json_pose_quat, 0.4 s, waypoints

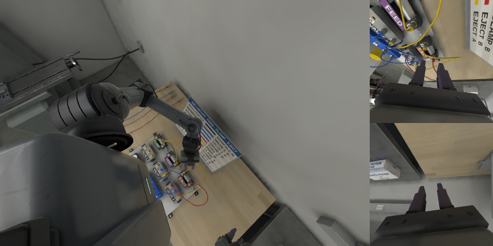R 299 -276 216, 68 1 -73, -18 97 -16, 31. L 220 83 165, -20 -43 -88, 94 -34 -4, 31. Base. Head 68 69. Camera 181 52 964, 14 34 -93, 93 -37 0
{"right": {"position": [0.299, -0.276, 0.216], "rotation": [0.365, -0.113, 0.923, -0.040], "gripper": 0.031}, "left": {"position": [0.220, 0.083, 0.165], "rotation": [0.123, 0.790, 0.562, -0.211], "gripper": 0.031}, "base": [0.000, 0.000, 0.000], "head": [1.186, 1.201]}

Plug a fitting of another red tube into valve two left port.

{"left": {"position": [0.168, 0.177, 0.176], "rotation": [0.045, 0.656, 0.727, -0.198]}, "head": [1.185, 1.201]}
